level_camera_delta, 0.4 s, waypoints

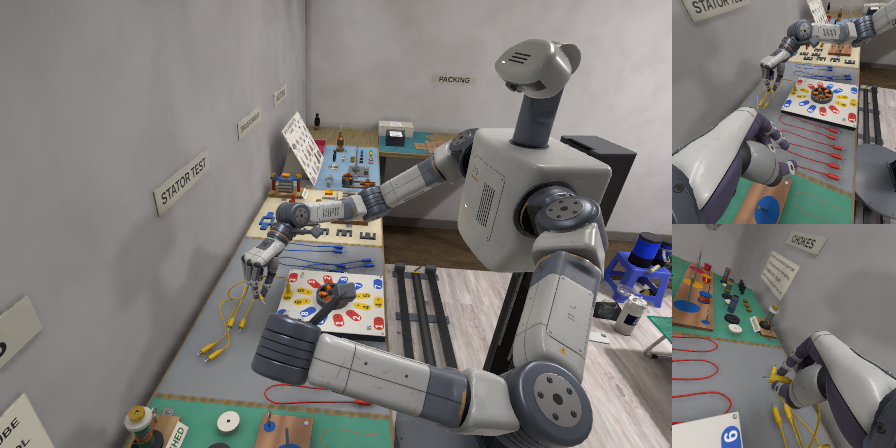R -171 616 753, -11 92 -38, -58 -37 -72, 1, tips 16 35 124, 16 57 125, 6 44 64, -10 41 57, -21 41 52. L -19 517 483, 41 87 29, 58 0 -82, 8, tips 15 -30 125, 15 -63 125, 6 -43 74, -10 -40 66, -22 -39 60. Base. Camera 744, 2 48 88, 100 -3 0

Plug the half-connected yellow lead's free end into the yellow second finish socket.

R557484546513471544499t501516494i502485494m500501499r500501499l500501499 L500500500500500500501t501500500i500499500m500500500r500499500l501500500 B500500500
